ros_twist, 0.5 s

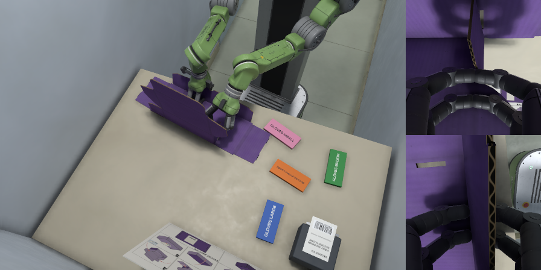R 472 -116 3, 5 0 -100, -100 5 -5, 1, tips 18 -11 129, 18 6 130, -18 8 129, -18 -9 131. L 616 36 89, 69 -12 -72, 11 99 -5, 0, tips 18 6 129, 18 -4 129, -18 -5 130, -18 5 131. Base. Camera 1049 354 1080, -35 -30 -88, -54 84 -7

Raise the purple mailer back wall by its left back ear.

right_twist: {linear: {x: -0.041, y: -0.026, z: 0.112}, angular: {x: 0.01, y: -0.22, z: -0.03}}
right_gripper: {position: 0.036}
right_thumb: {thumb_x: 0.002, thumb_y: -0.039, thumb_z: 0.004}
right_index: {index_x: 0.000, index_y: 0.040, index_z: 0.002}
right_middle: {middle_x: 0.000, middle_y: 0.038, middle_z: 0.003}
right_ring: {ring_x: 0.000, ring_y: -0.037, ring_z: 0.001}
left_twist: {linear: {x: -0.001, y: 0.000, z: 0.000}, angular: {x: 0.00, y: 0.00, z: 0.00}}
left_gripper: {position: 0.000}
left_thumb: {thumb_x: 0.000, thumb_y: 0.000, thumb_z: 0.000}
left_index: {index_x: 0.000, index_y: 0.000, index_z: 0.000}
left_middle: {middle_x: 0.000, middle_y: 0.000, middle_z: 0.000}
left_ring: {ring_x: 0.000, ring_y: 0.000, ring_z: 0.000}
cmd_vel: {linear: {x: 0.000, y: 0.000}, angular: {z: 0.000}}
